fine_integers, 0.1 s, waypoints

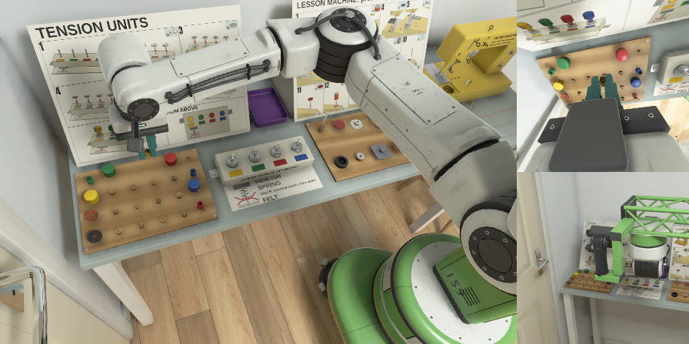R 744 -426 90, 0 0 -100, -100 -4 0, 12. Base. Camera 722 42 704, -26 -49 -83, -95 30 12
74423,-42567,9011,-22680,21718,-85,1235,0,0,0

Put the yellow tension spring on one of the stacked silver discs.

64582,-40977,9738,-22542,21855,-6,1018,-8,5,3
